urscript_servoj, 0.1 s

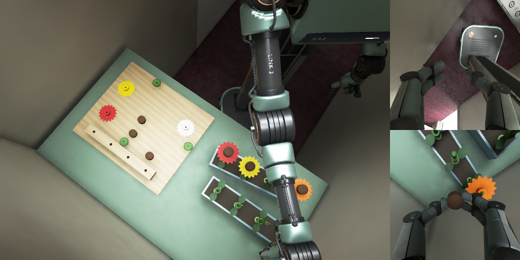R joints 51 -8 46 -3 -95 -102, 661 -153 241, 4 3 -100, -31 95 2, 25, tips 0 -22 145, 12 20 146, -12 20 146. L joints -59 3 114 0 -55 93, 55 254 12, 0 3 -100, 1 -100 -3, 39, tips 0 29 145, 12 -28 147, -12 -28 147. Torso joints 932. Base. Camera 527 -403 1168, -25 1 -97, 2 100 1
servoj([0.8846, -0.1382, 0.8085, -0.0602, -1.6500, -1.7832]) # right
rq_move(204) # right
set_thumb([0.000, -0.022, 0.145]) # right
set_index([0.012, 0.020, 0.146]) # right
set_middle([-0.012, 0.020, 0.146]) # right
servoj([-1.0239, 0.0440, 1.9852, -0.0066, -0.9583, 1.6235]) # left
rq_move(175) # left
set_thumb([0.000, 0.029, 0.145]) # left
set_index([0.012, -0.028, 0.147]) # left
set_middle([-0.012, -0.028, 0.147]) # left
set_torso([0.932])
set_base([0.000, 0.000, 0.0000])

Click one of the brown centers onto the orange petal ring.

servoj([0.9193, -0.1996, 0.7411, -0.0915, -1.6152, -1.7325]) # right
rq_move(234) # right
set_thumb([0.000, -0.016, 0.143]) # right
set_index([0.012, 0.016, 0.145]) # right
set_middle([-0.012, 0.013, 0.144]) # right
set_thumb([0.000, 0.029, 0.146]) # left
set_base([0.000, 0.000, 0.0001])
